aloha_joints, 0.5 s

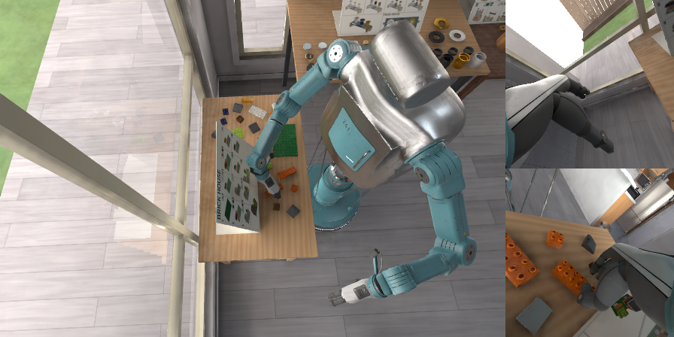R joints 35 13 -51 62 70 -64 -77, 411 -49 36, 0 0 -100, -15 99 0, 12, tips 17 28 107, 17 66 108, 6 44 74. L joints -7 51 22 120 51 -78 10, 400 439 282, 0 0 -100, -100 0 0, 96, tips 15 12 123, 21 -106 124, 4 -106 125. Torso joints 403. Base. Camera 648 279 1332, -15 -34 -93, -89 45 -2
[-0.121, 0.884, 0.382, 2.087, 0.890, -1.356, 0.180, 1.00, 0.015, 0.012, 0.123, 0.021, -0.106, 0.124, 0.004, -0.106, 0.125, 0.614, 0.234, -0.883, 1.085, 1.219, -1.113, -1.338, 0.13, 0.017, 0.028, 0.107, 0.017, 0.066, 0.108, 0.006, 0.044, 0.074, 0.403, 0.000, 0.000, 0.000]

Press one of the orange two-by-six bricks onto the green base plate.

[-0.122, 0.883, 0.383, 2.088, 0.890, -1.356, 0.180, 1.00, 0.015, 0.012, 0.123, 0.021, -0.106, 0.124, 0.004, -0.106, 0.125, 0.592, 0.245, -0.882, 1.104, 1.210, -1.097, -1.332, 0.13, 0.017, 0.028, 0.106, 0.017, 0.066, 0.108, 0.006, 0.044, 0.073, 0.403, 0.000, 0.000, 0.000]
